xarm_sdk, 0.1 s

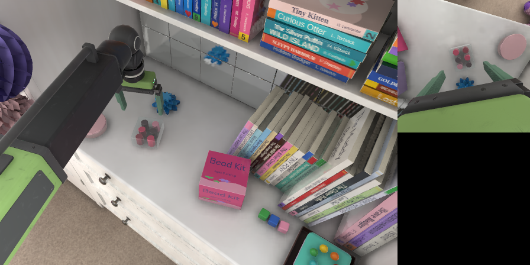R 772 252 149, 6 3 -100, -44 90 0, 110. Camera 371 -248 816, 50 35 -79, 58 -81 1
arm.set_servo_cartesian([772.0, 251.9, 149.2, -179.9, 3.8, -154.1])
arm.set_gripper_position(850)

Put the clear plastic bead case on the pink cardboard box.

arm.set_servo_cartesian([772.0, 251.9, 121.4, -179.9, 3.8, -154.1])
